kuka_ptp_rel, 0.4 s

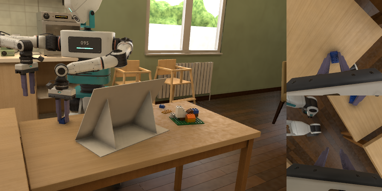R joints 98 67 -100 128 -89 86 -16, 352 -266 119, 0 0 -100, 97 -22 0, 46. L joints 81 3 -97 70 -96 80 56, 482 -33 20, 0 0 -100, -22 -98 0, 30. Torso joints 276. Base. Camera 1671 393 482, -97 -1 -26, -2 100 4

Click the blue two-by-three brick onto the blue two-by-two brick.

R: PTP_REL {A1 0.02, A2 -0.06, A3 0.01, A4 0.04, A5 0.00, A6 0.03, A7 0.09}
L: PTP_REL {A1 4.28, A2 3.35, A3 2.53, A4 5.64, A5 2.65, A6 3.87, A7 0.63}
L: GRIP(20.8)
